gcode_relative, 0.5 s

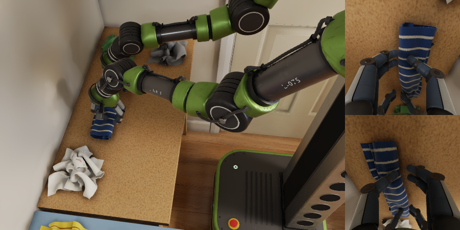R 623 -135 796, 0 0 -100, -100 0 0, 18, tips 0 -18 146, 12 17 147, -12 17 147. L 623 5 796, 0 0 -100, 100 -1 0, 18, tips 0 18 146, 12 -17 146, -12 -17 147. Base. Camera 310 586 1697, 10 -56 -82, -99 -14 -3

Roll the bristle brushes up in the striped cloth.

T1 G91 G1 X18.9 Y0.3 Z-3.3 A-0.2 B-0.3 C0.0 S17.7
T2 G91 G1 X18.9 Y1.0 Z-4.1 A0.0 B0.1 C0.5 S18.2
